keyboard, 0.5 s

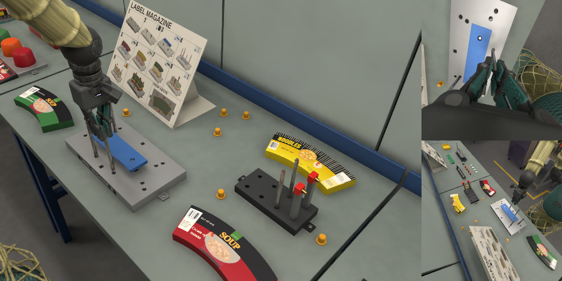R -273 612 748, 0 100 0, -72 0 -69, 9. Base. Camera 784, 0 65 76, 100 -1 0

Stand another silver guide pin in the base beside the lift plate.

> d1 f23 s1 x9
